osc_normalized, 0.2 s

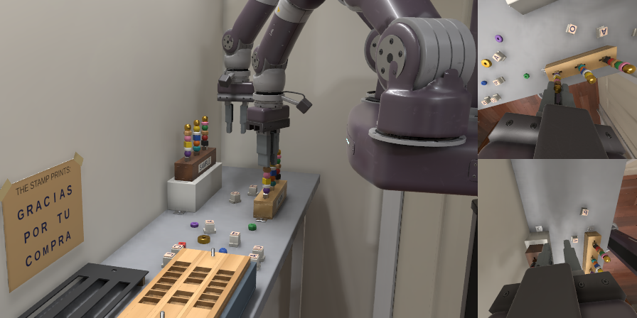R 432 -443 161, -1 0 -100, -100 -2 1, 26. L 321 -234 131, -1 -1 -100, -54 -84 2, 15. Base. Camera 171 989 424, 17 -96 -23, -98 -18 2

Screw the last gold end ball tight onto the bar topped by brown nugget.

[0.000, 0.000, 0.000, 0.000, 0.000, 0.000, 0.44, 0.001, 0.003, 0.000, -0.010, 0.004, -0.710, 0.77, 0.000, 0.000, 0.000]
